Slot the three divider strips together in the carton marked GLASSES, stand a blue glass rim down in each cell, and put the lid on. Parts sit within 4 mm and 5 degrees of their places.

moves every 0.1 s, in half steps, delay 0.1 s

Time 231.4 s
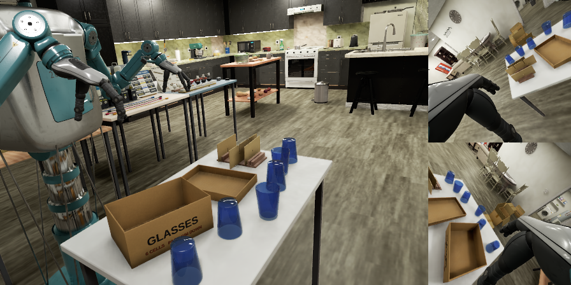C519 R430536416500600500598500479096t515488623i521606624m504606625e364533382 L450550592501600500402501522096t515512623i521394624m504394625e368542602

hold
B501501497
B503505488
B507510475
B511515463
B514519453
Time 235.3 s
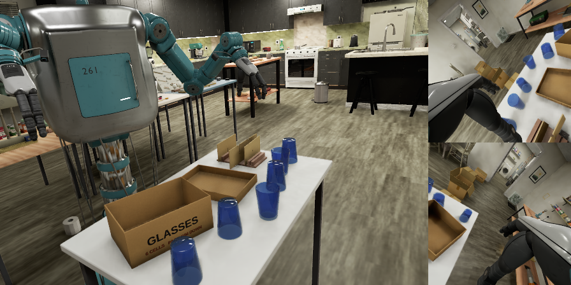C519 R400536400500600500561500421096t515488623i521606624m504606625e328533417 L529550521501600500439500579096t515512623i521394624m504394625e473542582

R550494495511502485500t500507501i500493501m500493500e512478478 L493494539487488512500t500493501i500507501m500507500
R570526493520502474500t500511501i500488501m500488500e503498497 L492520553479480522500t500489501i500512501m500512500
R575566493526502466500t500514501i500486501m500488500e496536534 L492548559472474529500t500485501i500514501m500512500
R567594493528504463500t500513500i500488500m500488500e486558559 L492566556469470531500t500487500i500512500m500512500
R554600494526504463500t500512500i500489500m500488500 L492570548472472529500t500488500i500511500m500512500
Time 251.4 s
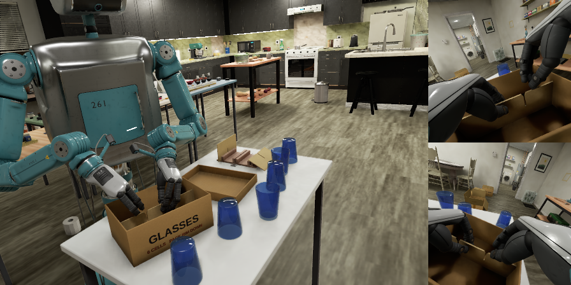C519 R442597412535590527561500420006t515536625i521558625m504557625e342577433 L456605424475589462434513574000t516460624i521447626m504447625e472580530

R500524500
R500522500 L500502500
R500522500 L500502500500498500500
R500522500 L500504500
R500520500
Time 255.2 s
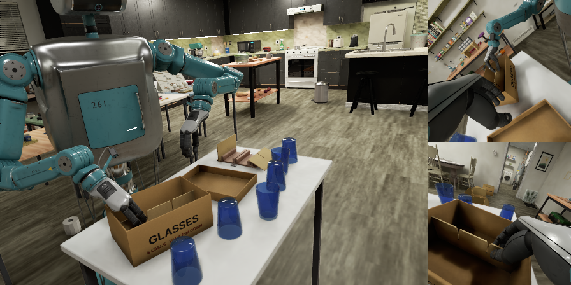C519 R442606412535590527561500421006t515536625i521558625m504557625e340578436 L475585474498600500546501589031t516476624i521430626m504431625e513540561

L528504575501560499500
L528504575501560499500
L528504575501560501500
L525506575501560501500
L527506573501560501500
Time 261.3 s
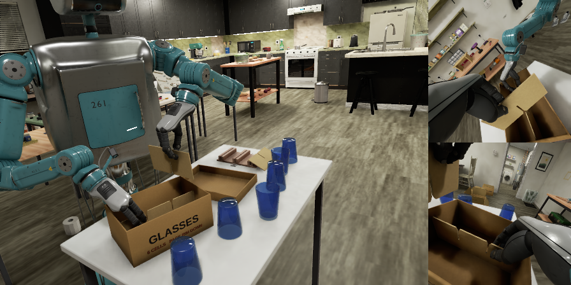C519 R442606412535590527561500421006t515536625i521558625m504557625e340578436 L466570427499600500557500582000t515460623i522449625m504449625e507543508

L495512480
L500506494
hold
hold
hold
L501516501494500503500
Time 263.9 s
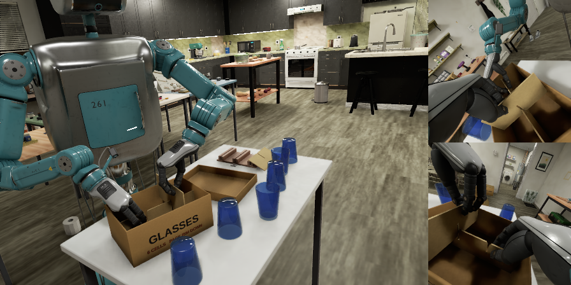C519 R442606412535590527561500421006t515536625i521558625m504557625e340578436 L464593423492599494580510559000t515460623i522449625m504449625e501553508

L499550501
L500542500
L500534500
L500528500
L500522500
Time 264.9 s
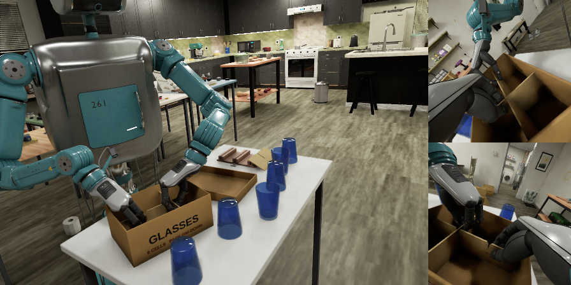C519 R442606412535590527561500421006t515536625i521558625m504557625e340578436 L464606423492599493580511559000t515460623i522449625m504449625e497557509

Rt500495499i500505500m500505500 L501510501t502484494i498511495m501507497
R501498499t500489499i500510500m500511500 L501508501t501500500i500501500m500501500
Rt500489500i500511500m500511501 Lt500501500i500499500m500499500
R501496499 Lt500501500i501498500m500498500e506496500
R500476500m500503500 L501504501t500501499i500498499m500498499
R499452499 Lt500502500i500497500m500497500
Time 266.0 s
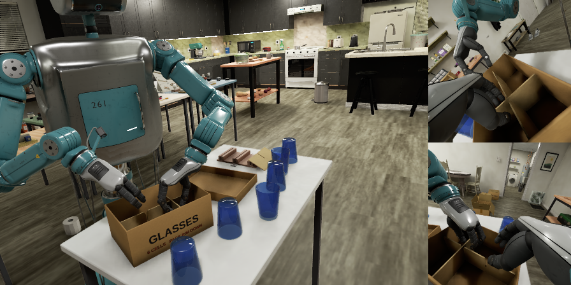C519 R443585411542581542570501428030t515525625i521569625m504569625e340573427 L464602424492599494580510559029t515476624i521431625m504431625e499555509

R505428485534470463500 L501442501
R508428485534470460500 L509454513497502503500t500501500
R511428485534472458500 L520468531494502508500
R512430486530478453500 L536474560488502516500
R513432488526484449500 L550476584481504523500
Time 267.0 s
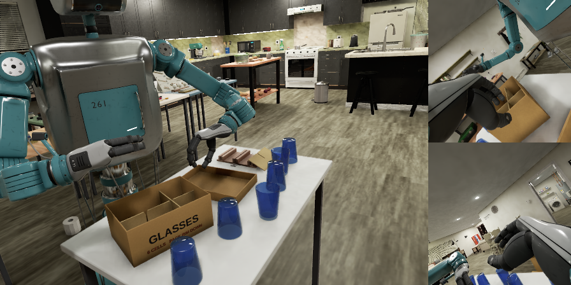C519 R451549403560506579575461446030t515525625i521569625m504569625e357575429 L485586458466587463565550557030t515476624i521431625m504431625e506554556

R516522488506500486500 L554504600490460512500e486438632
R510526491503500494500e513498499 L549506588493460510500e481436612
L543508577495462507500
R501504499 L537508570495464507500e459470576
L537510572495464507500e430502575
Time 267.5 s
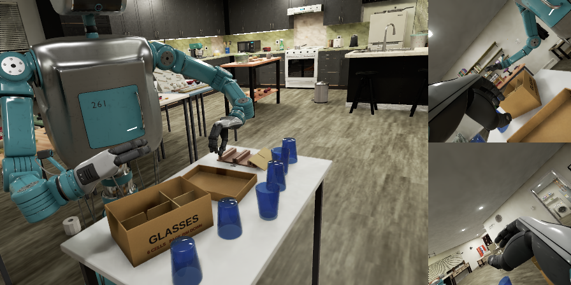C519 R453553401561499580572458445030t515525625i521569625m504569625e361575429 L497587478474581448541558571030t515476624i521431625m504431625e502541581

L544514587495458507500e392532577
L554518600494450508500
L559522609494444508500
L559526609495444510500e374532537
R500502500 L558528607495444510500e383536518
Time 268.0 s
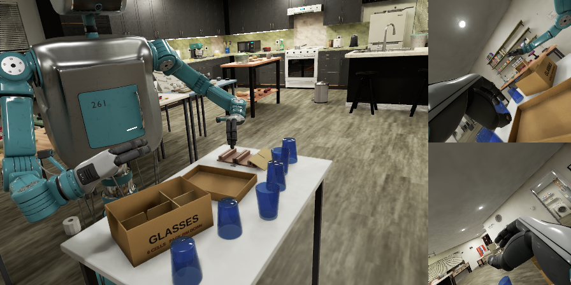C519 R453553401561500579572458445030t515525625i521569625m504569625e361575429 L511591503494577436504564577030t515476624i521431625m504431625e476546599

L558530604494444511500e391542500
L558534604493444510500e408538489
L559536603494446508500
L562538603494448508500e449536474
L562540598494454508500e469538469
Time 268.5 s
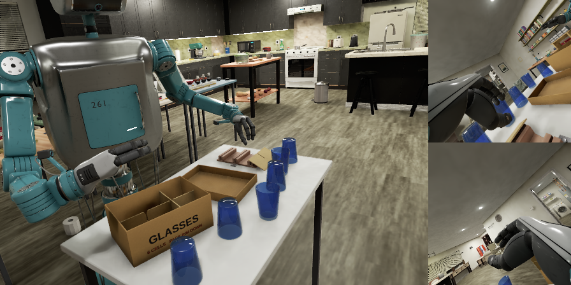C519 R453553401561500579572458445030t515525625i521569625m504569625e361575429 L529599534523573436459567562030t515476624i521431625m504431625e448557598

L557540589495466507500
L551538573498478504500
L538532544500488503500
L525528518
L514530495
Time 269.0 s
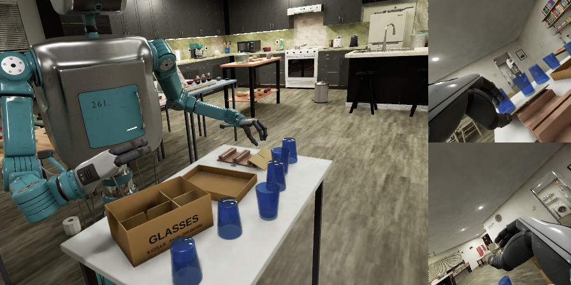C519 R453553401561500579572458445030t515525625i521569625m504569625e361575429 L541607549532573439446567552030t515476624i521431625m504431625e450562594

L509530486
L506518489
L502506496
hold
hold
L505502490501500499500
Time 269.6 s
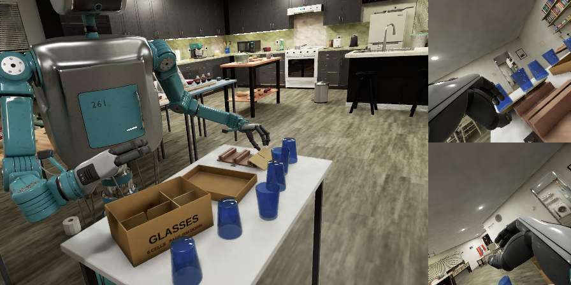C519 R453553401561500579572458445030t515525625i521569625m504569625e361575429 L543612548532573439446566552030t515476624i521431625m504431625e453565590

L509504483503500497500
L512506481
L512506484
L511508485
L509508486
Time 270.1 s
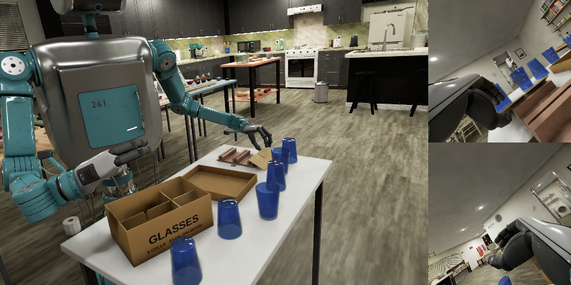C519 R453553401561500579572458445030t515525625i521569625m504569625e361575429 L545613544532573440447566553030t515476624i521431625m504431625e455566589

L506506492
hold
hold
hold
Lt500496500i500504500m500505500
L499502501
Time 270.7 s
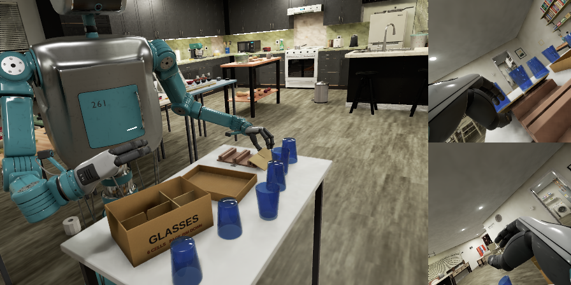C519 R453553401561500579572458445030t515525625i521569625m504569625e361575429 L546615542532573440447566553029t515475624i521432625m504432625e456567587

Lm500505500e501496507
L500502500t500497500i500504500m500505500
L500502500i500504500m500505500
L499502501t500497500m500505500
L499504501i500504500m500505500
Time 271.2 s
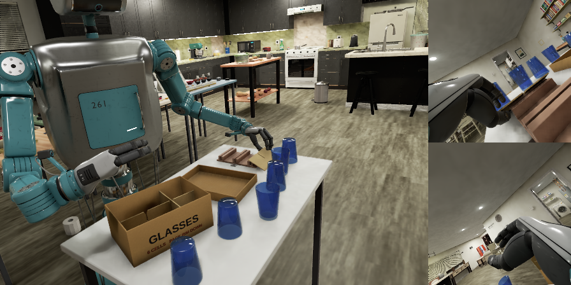C519 R453553401561500579572458445030t515525625i521569625m504569625e361575429 L546615543532573440447566553017t515471624i521438625m504440625e456567588

Lt500497500i500504500m500505500
Lt500497500i500504500m500505500
Lt500497500i500504500m500505500
Lt500497500i500504500m500505500
Lt500497500i500504500
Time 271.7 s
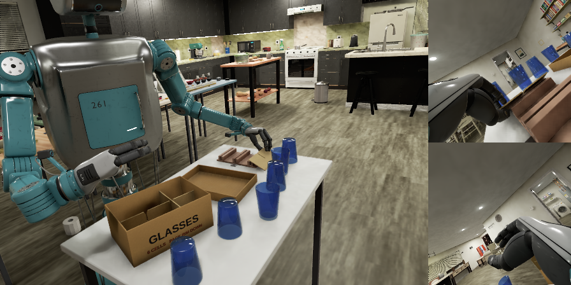C519 R453553401561500579572458445030t515525625i521569625m504569625e361575429 L546615543532573440447566553006t516467624i521444625m504447626e457567588

Lt499497500i500505500m500501499
L499498501t499501500i500505500m500500499
L497490500t500494498i499503498m501504498
L497482500501500501500t502482493i499510494m501509496
L499474501t504470487i498516491m501511495
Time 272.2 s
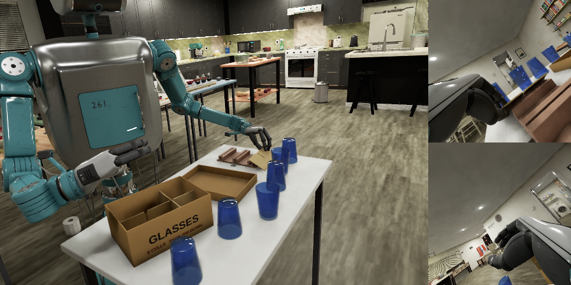C519 R453553401561500579572458445030t515525625i521569625m504569625e361575429 L546614543532574440447566553001t515465624i521448625m504449625e456566588

L499468501t504469485i498518490m501511494
L494460505t504471486i498517491
L490452507t503472486m499512493
L488446508i498518491
L488444508m497512493e480468529
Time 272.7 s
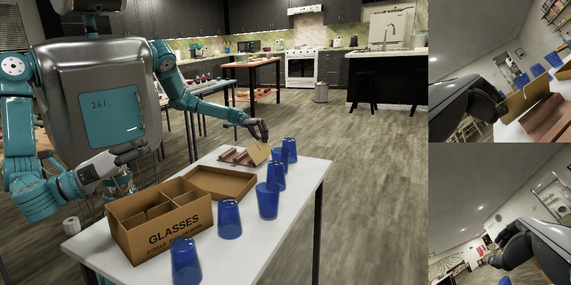C519 R453553401561500579572458445030t515525625i521569625m504569625e361575429 L544604544532574441446566553000t516461623i520449624m508450625e453562594

L488448508e483466529
L490454507
L493474504t504473487i500520490m501511494
L497490500
hold
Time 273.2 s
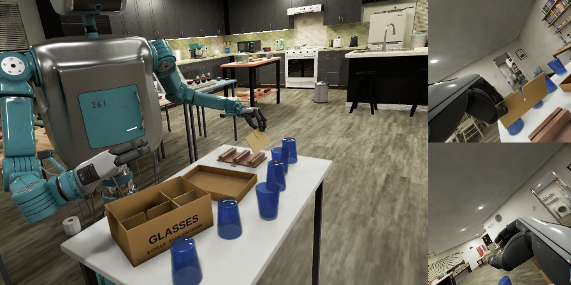C519 R453553401561500579572458445030t515525625i521569625m504569625e361575429 L541593545532574441446566553000t516461623i520448624m502451625e449555600

hold
hold
L492490486
L480478467497502503500
L467462443488508508500e487498501
L459452426478516517500t503473487
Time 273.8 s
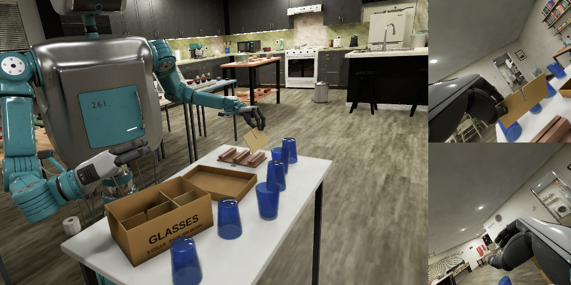C519 R453553401561500579572458445030t515525625i521569625m504569625e361575429 L539590541530573439446566553000t516461623i520448624m502451624e447554601

L454446412471522524500
L450448402468524527500e514512492
L448450396468524527500e516524482
L446454394466526525500e522524480
L445458396465526527500e529526476
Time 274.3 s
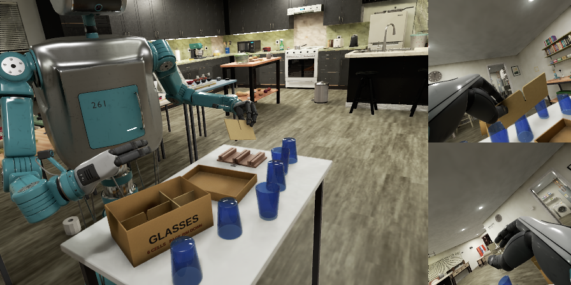C519 R453553401561500579572458445030t515525625i521569625m504569625e361575429 L523574512498555416441567545000t516461623i520448624m502451625e451557598

L444464394466526528500e530534467
L444468391466524528500e521550449
L444472389468524527500t502474487e516560434
L443476387466526525500e516560426
L443480387466526525500e516556417
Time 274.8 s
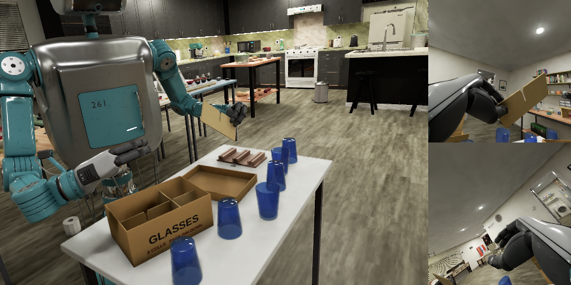C519 R453553401561500579572458445030t515525625i521569625m504569625e361575429 L508566485470526408434564540000t515461622i520448624m502451625e456567588

L441484386468524527500e510554407
L440488384468524527500e500554394
L440494384468524527500m503511493e487550379
L441498383468524527500
L440500381468524527500
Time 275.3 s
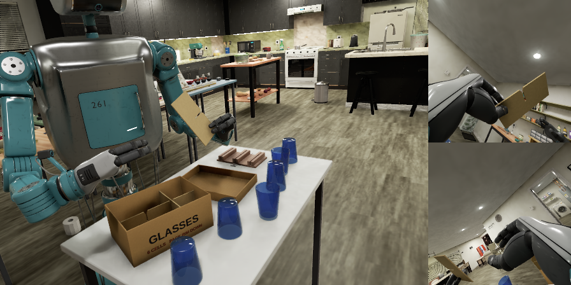C519 R453553401561500579572458445030t515525625i521569625m504569625e361575429 L490561451446484417427558536000t515461622i520448624m503451625e455583554

L438504383469524526500
L441506391478518517500e484500385
L447506407488510511500e499494416
L463506433e511494452
L478506458e512496475
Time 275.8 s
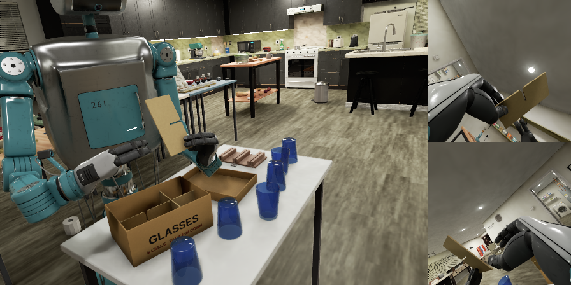C519 R453553401561500579572458445030t515525625i521569625m504569625e361575429 L476561427440461430424554536000t515461622i520448624m503451625e452584529

L490504480t501474488m502512493e510498491
L497502494
hold
hold
hold
R513498518499500499500e499500501
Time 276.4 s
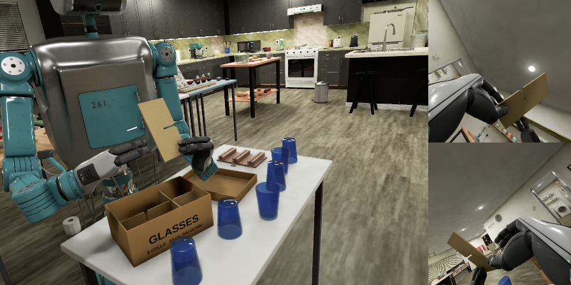C519 R453553401561500579572458445030t515525625i521569625m504569625e361575429 L474562423440462430424553536000t515461623i520449624m502451624e454583526

R525498536497500497500e496502504
R528500542497500497500e500506508
R528500539e501506507
R528498537e500502503
R524500529e503500503
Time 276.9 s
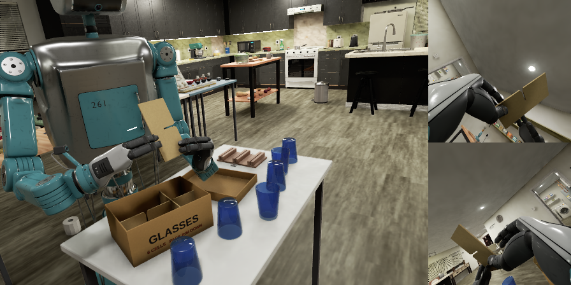C519 R459553409561500580571456446030t515525625i521569625m504569625e361576431 L474562423440462430424553536000t515461623i520449624m502451624e454584526

R513500518
hold
R501500501
hold
hold
Rt500507500i500495500m500495500 Lt501474487i499519490m503512492
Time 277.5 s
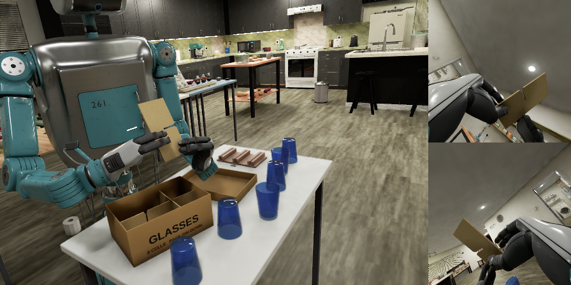C519 R462553413561500579571456445030t515525625i521569625m504569625e361576431 L474562423440462430424553536000t515461623i520449624m502451624e454583526

R503500500
Rt500507500i500495500m500495500
Rt500506500i500495500m500495500
Rt500505500i500495500m500495500
R500500500t500505500i500495500m500495500
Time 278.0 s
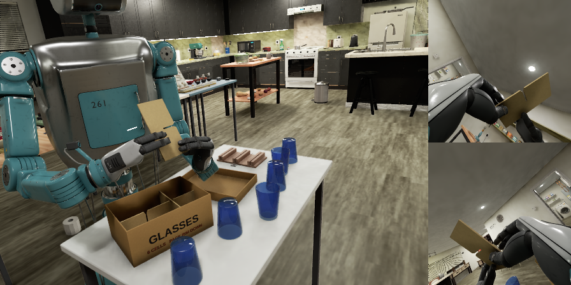C519 R462553414561500579571456445014t515533625i521562626m504562625e361576431 L474562423440462430424553536000t515461623i521449624m505450625e454583526

Rt500506500i500494500m500495500
Rt500501500i500494500m500495500
Rt500500499i500494500m500495500
Ri500494500m500495500
Rm500495500
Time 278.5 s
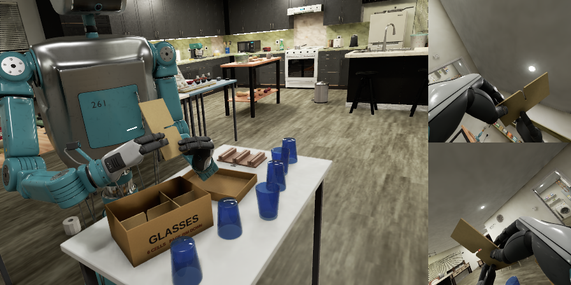C519 R462553414561500579571456445004t515536625i521555626m504556625e361576431 L475562423440462429424553536000t515461623i521449624m505450625e454583526

Rt501510497i499495497m500499498
Rt502522493i499488494m500496497
Rt504533485i498482490m501493495 Lt501474488i498518490m501514491
Rt505532484i498480489m501490495
Rt504531484i497479488m501489494
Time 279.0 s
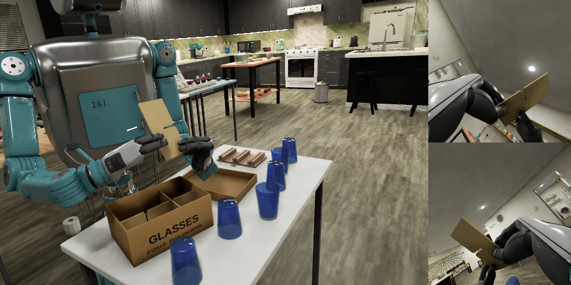C519 R463553414561500580571456445000t515540624i522551625m505553624e361576432 L474562423440462429424553536000t515461623i521449624m504450625e454583526

hold
Lt500486495i499509496m501507496
L501502501t500499500i500499500m501500500
L503502503t500501500m500499500
Lt500501500i500498500m500498500
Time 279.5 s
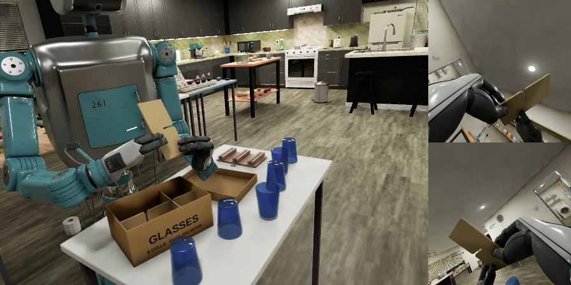C519 R463553414561500579571456445000t515541624i522551625m506553624e361576432 L474562423440462430424553536000t515462623i522449624m504450625e454583526

Lt500501499i500498499m500498499
Lt500502500i500498500
Lt500509500i500490501m500488500
Lt500514501i499485501m500483501
L507504507t500518501i499481501m500479501
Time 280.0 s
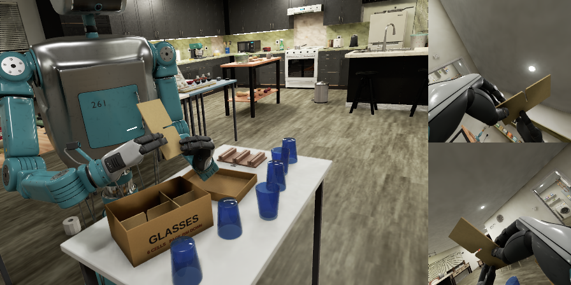C519 R462553413561500579571456445000t515541624i522551625m506553624e361576431 L475562423440462430424553536007t515466623i522444624m504445624e454583526

L519512523t500519501i499481501m500484501
R497500497496500501500 L532518538501502499500t500519500i500481500m500482500
R489498488487498504500 L541520544503502497500t500519500i500481500m500481500
R482494481474494510500 L549514550513506491500t500518500i500482500m500481500
R477492478463490515500 L558508558526514481500t500511500
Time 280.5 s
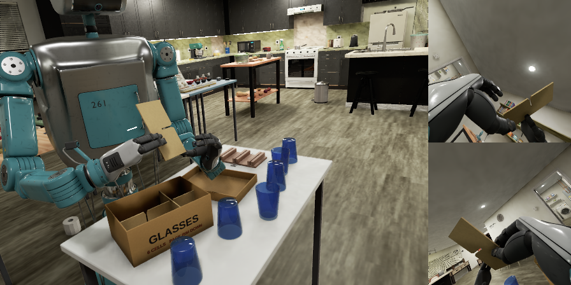C519 R461553413560504580572455448000t515541624i522551625m506553624e361575430 L481565430439464430425554537064t515494624i521414626m504415626e458584531

R472490482452488519500t505531484i497479489 L567500561535520473500t500504500e590478577
R469490487448488520500 L565500559539522472500e593468569
R469496493447488522500 L560500554541520471500e598452565
R470506500447486522500 L557500551542522469500e605436558
R476516509445486520500 L559500549542522469500e603426547
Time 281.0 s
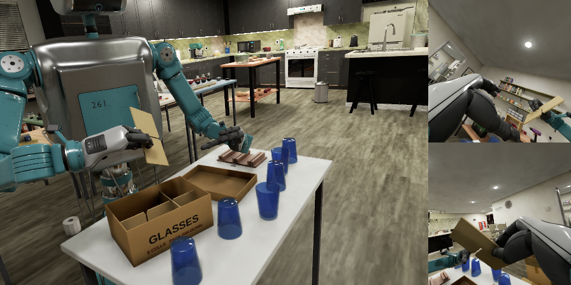C519 R453553408546551572585452479000t515541624i522552625m506553624e353562412 L498567447423505437448551568087t515504625i521402626m504403626e486573552

R484526512445488520500 L557502548542522469500
R491530511447488522500 L556504549542522469500
R494532511447486522500 L556506549542520469500
R497532511447486522500 L556506549542516466500
R498534510445488520500 L557508551542512466500
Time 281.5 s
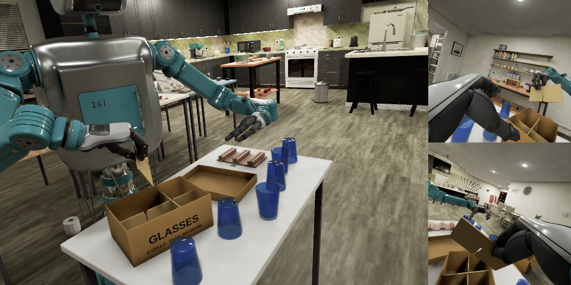C519 R449561410527585546594465508000t515541624i522552625m506553624e352556407 L511570460419544460473533590087t515504625i521402626m504403626e503557558

R498534510448488520500 L557510553540502463500
R500532508454488518500 L557514556537490461500
R500530506465492513500 L553516555533480459500e515428557
R498536504483496508500 L550518552529474460500
R497532503494498503500 L547522549526472460500
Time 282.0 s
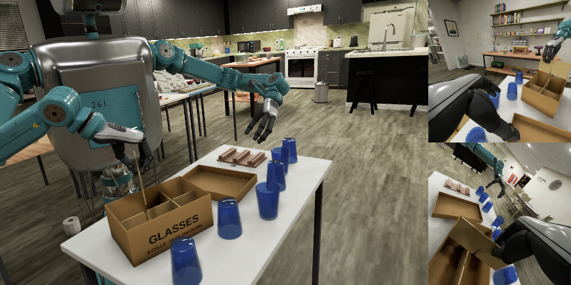C519 R448570411509599507596489528000t515541624i522552625m506553624e355551403 L527574475441578481477506597087t515504625i521402626m504403626e512538567

L546524547524470459500
R500504500 L547526549523470457500
L546530550523470457500
L549536550521472461500
L554542553520474465500
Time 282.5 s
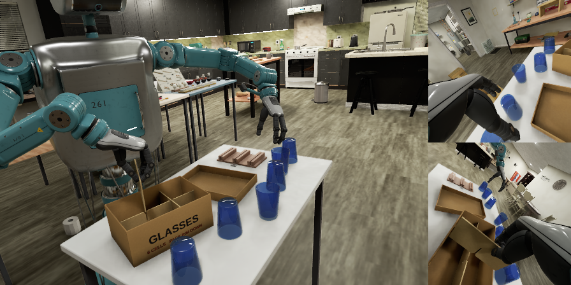C519 R447575411508600504595491529000t515541624i522552625m506553624e354552404 L541582488479597490452499588087t515504625i521402626m504403626e512519578

L552544548515480472500
L538540536509488483500
L522528521505494493500
hold
L501502501
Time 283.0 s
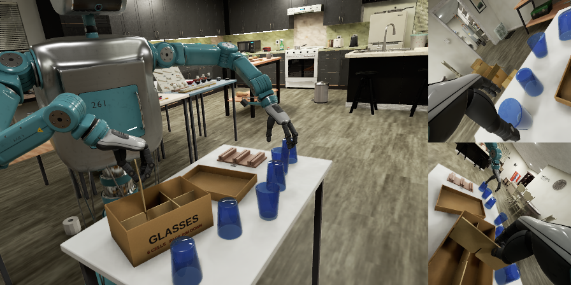C519 R448575411508600504595491529000t515541624i522552625m506553624e354552404 L552592499500600500439500579087t515504625i521402626m504403626e511516580

hold
Rt506531484
R500502500 L500502500t500498500i500501500m500502500
R500512500499502499500 L500516500t500496500i500504500m500504500
R499526501497504497500 L499532501501500499500
R499532501 L499538501t500497500i500503500
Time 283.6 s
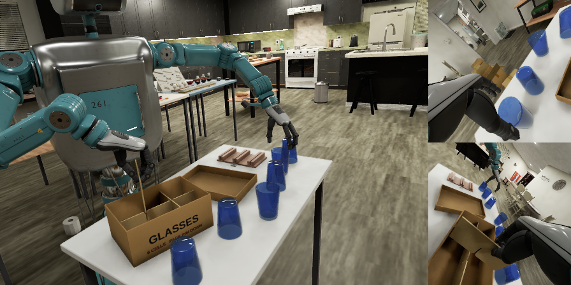C519 R448576411509600503596491528000t516541624i522552625m506553624e353554405 L552594499500600500439500579081t515501625i521405626m504405626e511519579

R500532500500500500500 L500538500t500494500i500503500m500502499
R503522500500492500500 L500538500t500499500i500500499m500501500
R503514503500482500500 L500538500t500495500i500503500m500502500
R504508502500476500500 L500536500t500502500i500499500m500499500
R504508502500472500500 L500532500
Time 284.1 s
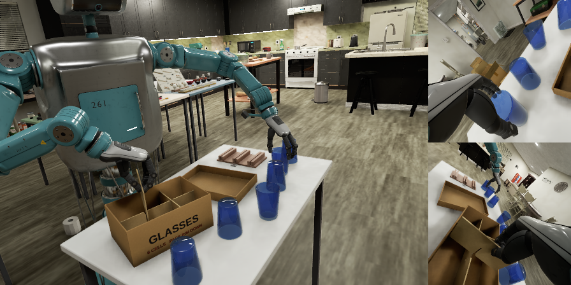C519 R448582411509600504593490535000t516541624i522552625m506553624e354555406 L552604499500600500439500579073t515496625i521408625m504408626e510527578

R506508503500470500500 L500520500
R506510503500472500500
R504514502500482500500
R503520500500490500500
R500526500
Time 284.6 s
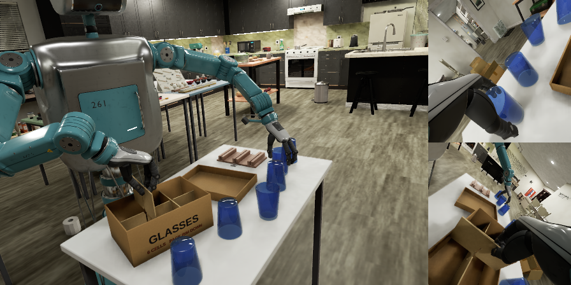C519 R449585412508600505584490554000t516541624i522552625m506553624e358554405 L552608499500600500439500579077t515499625i521407626m504407625e509529578

R500530500
R500538500
R499548501
R499554501
R499554501
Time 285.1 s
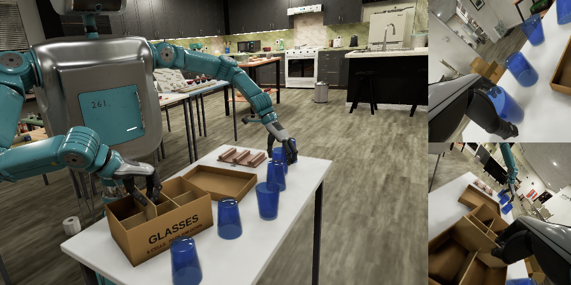C519 R449593412508600506583490555000t516541624i522552625m506553625e358557407 L552608499500600500439500579077t515499625i521407626m504407625e509529578

R499546501
R499540501
R499534501
R499526501
R499516499
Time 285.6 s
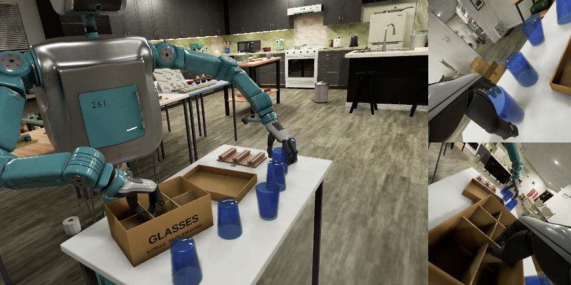C519 R449605412508600506583490555000t516541624i522552625m506553624e359560411 L552608499500600500439500579077t515499625i521407626m504407625e509529578

hold
hold
R500506500t504524489i498484493m499491496 L501502499t500499500i500502500m500503500
Rt501509497i499495498m499497499 Lt500494500i500507500m500508500
Rt500499500i501500500m500501500 Lt500490500i500511500m500512500
